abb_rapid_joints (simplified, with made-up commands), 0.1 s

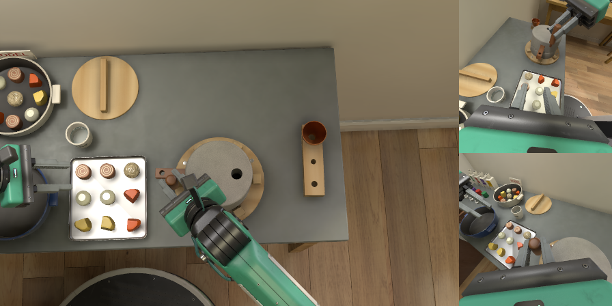R joints 12 40 -44 129 -147 54 6, 456 -74 171, 47 60 -64, 79 -62 0, 21. L joints -3 41 -22 126 65 -60 144, 423 136 160, 26 -72 -64, -94 -34 0, 34. Torso joints 777. Base. Camera 278 -224 1348, 21 4 -98, 20 -98 0
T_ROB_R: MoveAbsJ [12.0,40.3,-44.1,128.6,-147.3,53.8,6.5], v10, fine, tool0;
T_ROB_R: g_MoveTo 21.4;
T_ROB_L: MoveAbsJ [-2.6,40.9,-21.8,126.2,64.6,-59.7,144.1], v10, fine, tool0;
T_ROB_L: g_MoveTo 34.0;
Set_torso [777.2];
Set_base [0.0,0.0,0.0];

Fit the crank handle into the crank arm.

T_ROB_R: MoveAbsJ [14.2,36.1,-45.6,125.1,-148.4,55.0,5.9], v200, fine, tool0;
T_ROB_R: g_MoveTo 12.2;
Set_base [0.0,-0.1,0.0];
